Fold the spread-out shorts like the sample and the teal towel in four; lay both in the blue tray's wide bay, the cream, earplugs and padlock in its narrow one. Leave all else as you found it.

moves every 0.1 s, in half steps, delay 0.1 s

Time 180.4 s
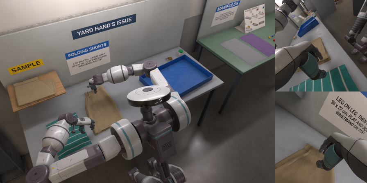C547 R409859592500600500450500586037t521529653i530586655m506587655e536782579 L410858479500600500418500443049t521477653i530407655m506407655e376787358

R490520498500514500500
R489522497500518500500
R487522495500520500500
R487522495500522500500
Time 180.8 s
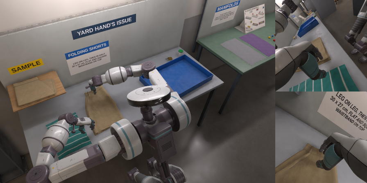C547 R408862592500600500458500591037t521529654i530587655m506587654e532785578 L410858479500600500418500443049t521477653i530407655m506407655e376787358

R485520495500522500500
R483518494500522500500
R482510492500518500500
R482506489500510500500
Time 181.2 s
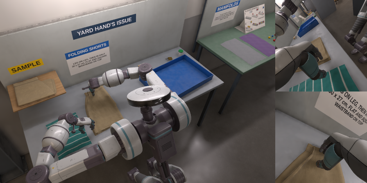C547 R405866591500600499472500596037t521529654i530587655m506587654e525788575 L410858479500600500418500443049t521477653i530407655m506407655e376787358

R481504488
R478504488
R478504488
R478502485
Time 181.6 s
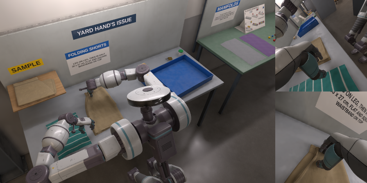C547 R401867589500600499476501597037t521529654i530587655m506587654e520789572 L410858479500600500418500443049t521477653i530407655m506407655e376787358

R479502486
R482502489
R483504491500502500500
R485506489
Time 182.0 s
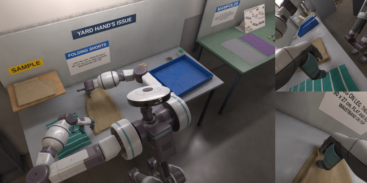C547 R397868586500600499476501597037t521529654i530587655m506587654e516789570 L410858479500600500418500443049t521477653i530407655m506407655e376787358

R486506491
R489506494
R490506495
R492506494
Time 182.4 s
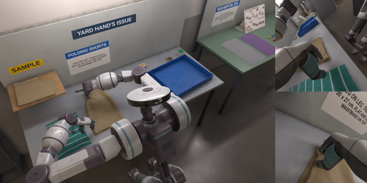C547 R394869585500600499477501597037t521529654i530587655m506587654e513790568 L410858479500600500418500443049t521477653i530407655m506407655e376787358

hold
hold
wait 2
R499502501
R499504501
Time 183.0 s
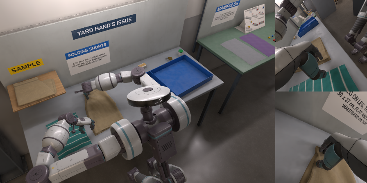C547 R393869584500600500477500597037t521529654i530587655m506587654e512791568 L410858479500600500418500443049t521477653i530407655m506407655e376787358

Ri501500500
R500504500
R500506500m500500501
hold
hold
